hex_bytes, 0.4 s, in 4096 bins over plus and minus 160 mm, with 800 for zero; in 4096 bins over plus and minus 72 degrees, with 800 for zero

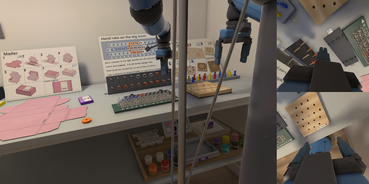R 374 87 650, 1 99 14, 100 0 -2, 94. L 130 148 833, 1 100 0, -54 1 -84, 2. Base. Camera 250, -2 28 96, 100 8 0

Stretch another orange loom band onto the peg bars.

8008008008008008000007FA94A8147F6841818F0A8048007FF
